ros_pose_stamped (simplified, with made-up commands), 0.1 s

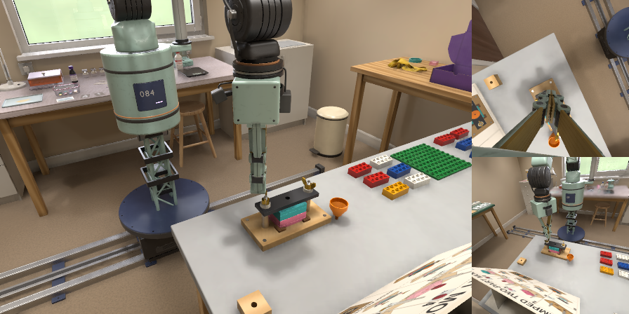R 923 42 120, 1 0 -100, -82 57 -1, 0. Camera 1393 -244 500, -78 39 -49, 46 89 -3
pose: {position: {x: 0.9233, y: 0.0422, z: 0.1196}, orientation: {x: -0.465, y: 0.885, z: -0.004, w: 0.006}}
gripper: {position: 0.0000}

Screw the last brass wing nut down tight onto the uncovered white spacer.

pose: {position: {x: 0.9394, y: 0.0689, z: 0.1186}, orientation: {x: -0.466, y: 0.885, z: -0.001, w: 0.002}}
gripper: {position: 0.0008}
